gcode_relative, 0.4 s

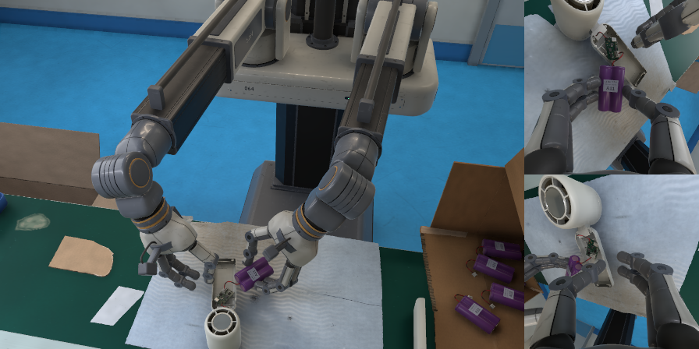R 705 -140 809, 2 38 -92, -2 -92 -38, 15, tips 0 -17 145, 12 15 147, -12 16 147. L 672 -43 808, 8 -54 -84, -59 -71 40, 30, tips 0 23 145, 12 -23 146, -12 -25 146. Camera 1151 61 1503, -72 -14 -68, -18 98 -1

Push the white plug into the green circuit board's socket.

T1 G91 G1 X0.0 Y0.0 Z0.0 A0.0 B0.0 C0.0 S15.3
T2 G91 G1 X0.9 Y-0.8 Z6.2 A2.6 B0.0 C-1.0 S15.1
